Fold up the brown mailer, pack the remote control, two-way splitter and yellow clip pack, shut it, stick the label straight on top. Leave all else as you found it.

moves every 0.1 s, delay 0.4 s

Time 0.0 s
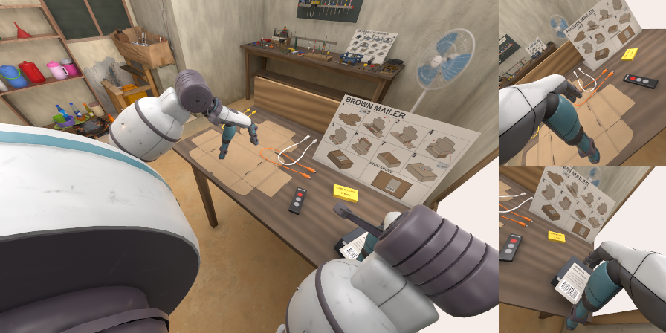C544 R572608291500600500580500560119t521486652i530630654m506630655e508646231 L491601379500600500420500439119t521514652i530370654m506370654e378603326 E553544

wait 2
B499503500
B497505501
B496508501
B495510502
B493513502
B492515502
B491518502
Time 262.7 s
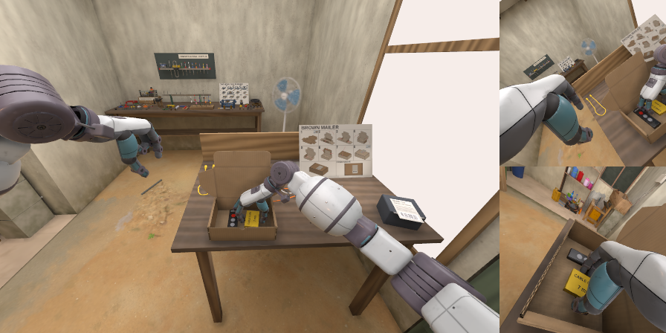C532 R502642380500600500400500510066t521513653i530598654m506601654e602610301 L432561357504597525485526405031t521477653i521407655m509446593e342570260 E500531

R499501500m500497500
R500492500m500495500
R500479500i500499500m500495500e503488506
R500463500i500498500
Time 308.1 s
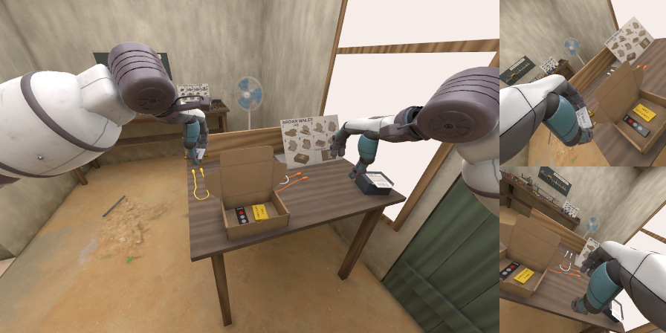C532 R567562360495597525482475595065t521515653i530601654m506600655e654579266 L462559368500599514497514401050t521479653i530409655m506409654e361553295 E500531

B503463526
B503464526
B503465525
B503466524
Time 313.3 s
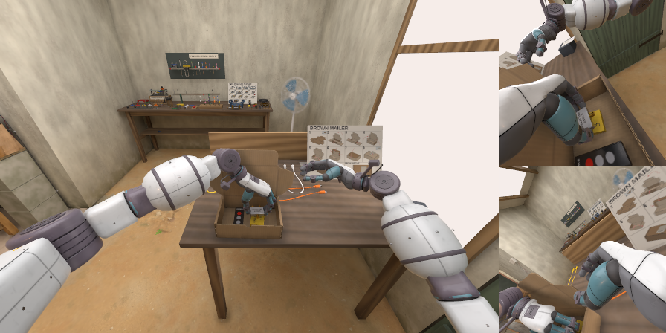C532 R557599399403524502502500600036t521530653i530586654m506587654e623627265 L508634382500600500400500492050t522479654i530409655m507409654e398588310 E500531

hold
hold
L500502500t500491499i500505499m500503499
Lt500499500i500500501m500501500
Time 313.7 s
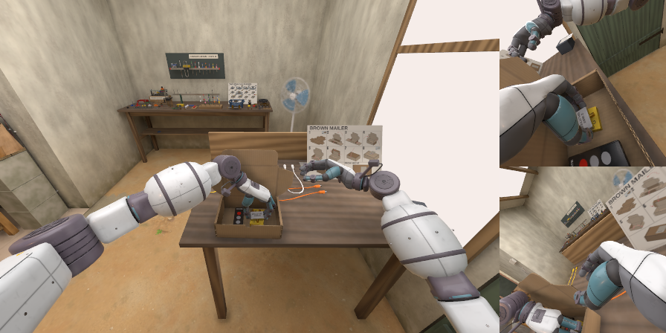C532 R556599399403525503503500600036t521530653i530586654m506587654e623627265 L508637382500600500400500492050t521479654i530409655m507409654e398589310 E500531

Lt500501500i500499500m500499500
Li500499500
Lt500501500m500499500
Li500499500m500499500
Lt500504500i500495500m500495500
Lt500505499i500493499m500492500
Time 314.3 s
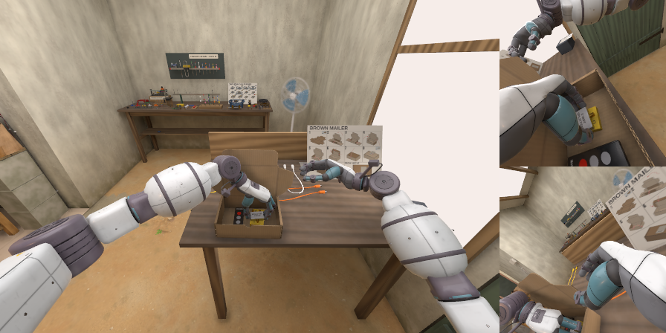C532 R556599399403525503503500600036t521530653i530586654m506587654e623627265 L508638382500600500400500492053t521481654i530407655m507407654e398590310 E500531

Lt500503499m499494500
Lt500499500i500498500m499498500
hold
hold
hold
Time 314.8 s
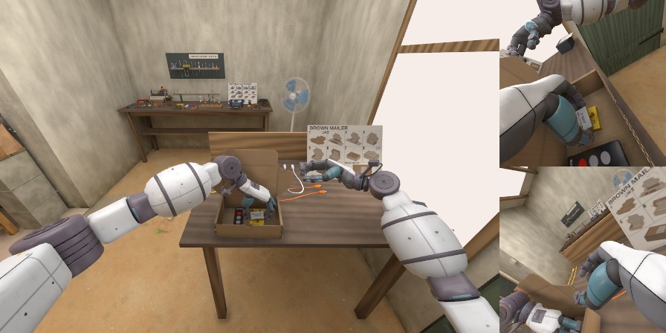C532 R556599399403525503503500600036t521530653i530586654m506587654e623627265 L508638382500600500400500492063t521485653i530402655m507401654e398590310 E500531

hold
L500494500
L500484500
L500470500
L500458500
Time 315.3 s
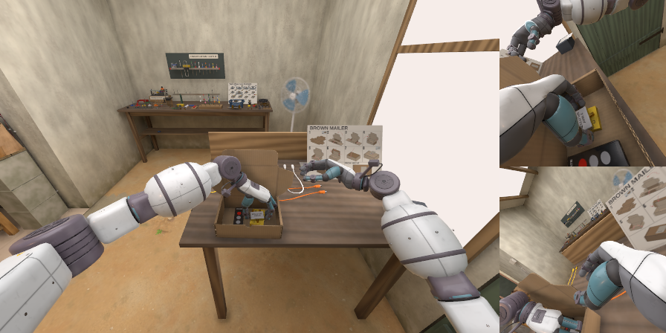C532 R556599399403525503503500600036t521530653i530586654m506587654e623627265 L508638382500600500400500492062t521483653i530401655m506400654e398590310 E500531

L496451500499499499500e494477506
L488450500497497497500e488477502
L476459498495494495500
L463475497492491492500
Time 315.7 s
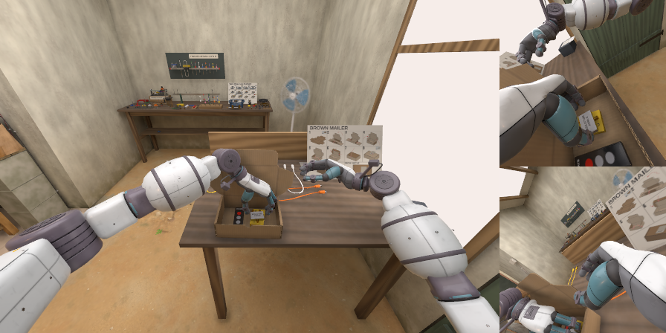C532 R556599399403525503503500600036t521530653i530586654m506587654e623627265 L508626382500600500400500492062t521483653i530401655m506400654e397585311 E500531

L455487497490489490500
L452492497489488489500
L453493497489487489500e463505471
L453493497489487490500
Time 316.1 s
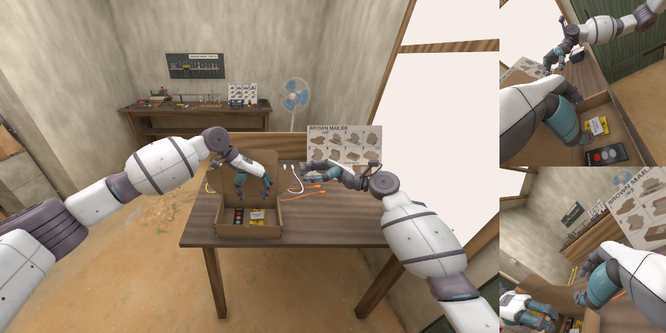C532 R556599399403525503503500600036t521530653i530586654m506587654e622628265 L499609381507600494402506483062t521483653i530401655m506400654e388579309 E500531

L453492497490488490500
L454492496490488490500
L454494496489488490500e471501469
L454494496490488490500e472499469
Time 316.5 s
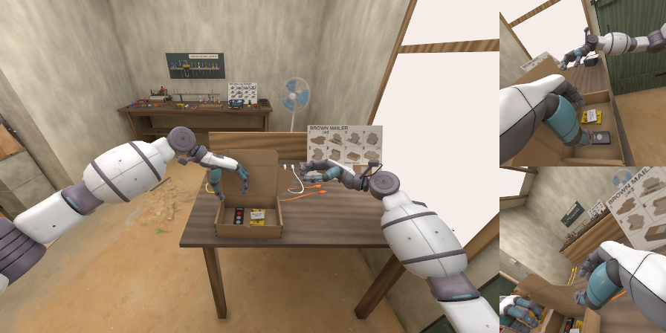C532 R556599399403525503503500600036t521530653i530586654m506587654e623627265 L477604379528594481410519461062t521483653i530401655m506400654e373582296 E500531

L457494497490488490500e476500470
L462494499490488490500e481501473
L468496503490488490500e485501478
L475498507490488490500
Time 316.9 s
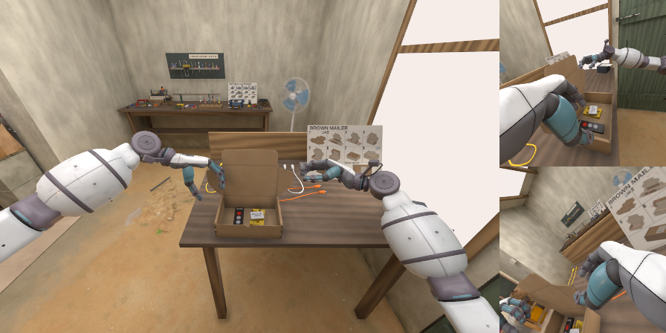C532 R556599399403525503503500600036t521530653i530586654m506587654e623627265 L460601376544586475421524444062t521483653i530401655m506400654e360582282 E500531

L483500511489488490500
L490500514490488489500
L496502516490488489500
L499502517490488490500
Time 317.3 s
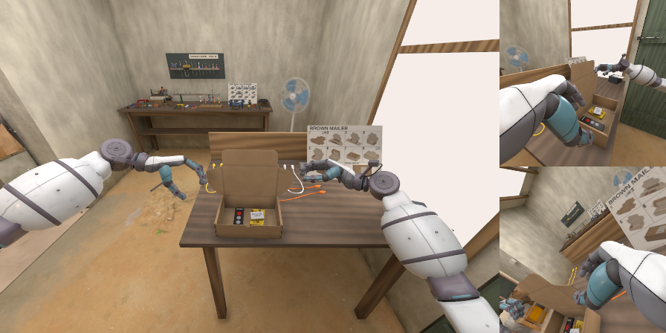C532 R556599399403525503503500600036t521530653i530586654m506587654e623627265 L446598377561574473436526427062t521483653i530401655m506400654e353583272 E500531

R500500500500500501500 L499503518490487490500
L499502518490487490500
L499502517490488490500
L500502517491488490500e500503497
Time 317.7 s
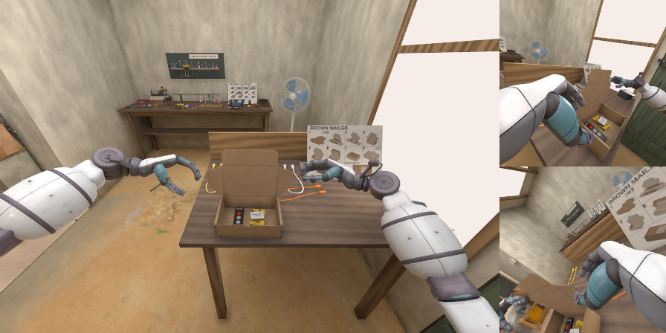C532 R556599399403525503503500600036t521530653i530586654m506587654e623627265 L444598384577559475455522414062t521483653i530401655m506400654e354587270 E500531

L500503517491487490500
L500502518490487490500
L500503517490488490500
L500503515491488491500
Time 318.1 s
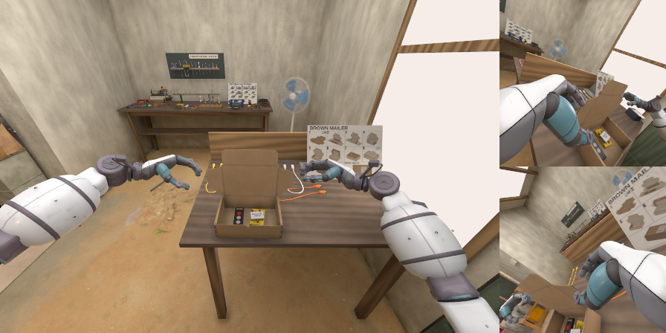C532 R556599399403524503503500600036t521530653i530586654m506587654e622628265 L444598393590541484477513404062t521483653i530401655m506400654e354589269 E500531

L500502511494491494500
L500500505498496497500
L501500501
hold
